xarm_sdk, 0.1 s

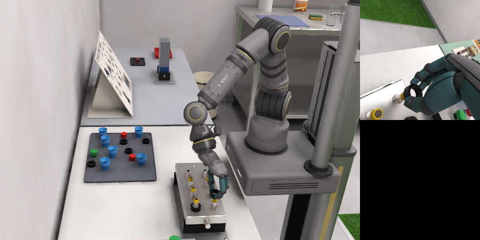R 296 288 134, 0 0 -100, -42 91 0, 19, tips 13 22 104, 20 53 106, 5 55 105. Base. Camera 546 1198 812, -14 -88 -45, -99 13 5
arm.set_servo_cartesian([295.9, 288.1, 133.6, 180.0, 0.1, -155.4])
arm.set_gripper_position(205)
arm.move_thumb(13.1, 22.2, 104.3)
arm.move_index(20.4, 53.0, 105.9)
arm.move_middle(4.7, 55.4, 105.4)
base.move(0.0, 0.0, 0.0)

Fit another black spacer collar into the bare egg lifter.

arm.set_servo_cartesian([293.4, 288.5, 110.1, 179.9, 0.1, -155.3])
arm.set_gripper_position(52)
arm.move_thumb(15.0, 41.2, 98.1)
arm.move_index(18.5, 42.5, 102.6)
arm.move_middle(5.3, 46.8, 102.3)
base.move(-0.2, 0.1, 0.0)
